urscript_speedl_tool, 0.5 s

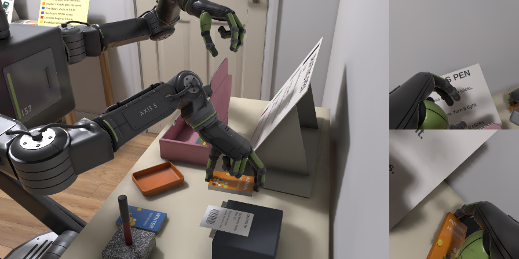R 74 487 632, -1 99 -16, 95 -4 -31, 90, tips 15 -5 124, 24 100 125, 6 100 125, -10 40 59, -21 39 53. L 67 269 868, 17 85 -50, -89 35 30, 34, tips 15 -23 124, 24 -71 125, 6 -71 125, -10 -40 66, -21 -39 60. Base. Camera 561, -1 49 87, 100 2 0

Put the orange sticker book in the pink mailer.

speedl(in_tool([-0.047, -0.066, -0.022, -0.19, -0.04, -0.62]), a=5) # right
rq_move(55) # right
set_thumb([0.000, 0.000, 0.000]) # right
set_index([0.000, 0.000, 0.000]) # right
set_middle([0.000, 0.000, 0.000]) # right
set_ring([0.000, 0.002, -0.003]) # right
set_little([-0.002, 0.004, -0.004]) # right
speedl(in_tool([0.001, 0.000, 0.000, 0.00, 0.00, 0.00]), a=5) # left
rq_move(166) # left
set_thumb([0.000, 0.000, 0.000]) # left
set_index([0.000, 0.000, 0.000]) # left
set_middle([0.000, 0.000, 0.000]) # left
set_ring([0.000, 0.000, 0.000]) # left
set_little([0.000, 0.000, 0.000]) # left
set_base([0.000, 0.000, 0.000])
